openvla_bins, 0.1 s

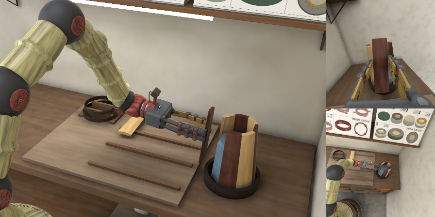R 123 61 1185, 91 30 -29, -41 54 -74, 49. Base. Camera 839, 1 -86 -52

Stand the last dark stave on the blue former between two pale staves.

129 130 127 121 130 125 70 128 128 128
